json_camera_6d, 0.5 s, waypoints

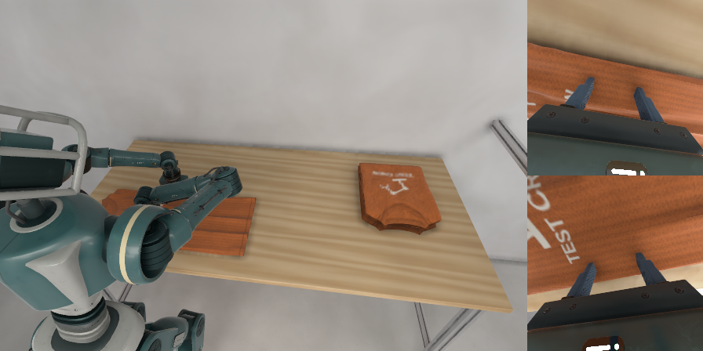R -394 231 1147, 4 75 66, 99 5 -11, 71. L -365 99 1296, 4 74 67, 99 7 -13, 72. Base. Camera 1751, -4 -74 -67
{"right": {"position": [-0.394, 0.231, 1.147], "rotation": [0.117, -0.660, 0.742, 0.992, 0.051, -0.112], "gripper": 0.071}, "left": {"position": [-0.365, 0.099, 1.296], "rotation": [0.140, -0.664, 0.734, 0.990, 0.067, -0.127], "gripper": 0.072}, "base": [0.000, 0.000, 0.000]}

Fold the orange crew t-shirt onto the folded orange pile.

{"right": {"position": [-0.393, 0.236, 1.152], "rotation": [0.117, -0.660, 0.742, 0.992, 0.050, -0.112], "gripper": 0.071}, "left": {"position": [-0.365, 0.105, 1.302], "rotation": [0.140, -0.667, 0.732, 0.989, 0.066, -0.129], "gripper": 0.072}, "base": [0.000, 0.000, 0.000]}
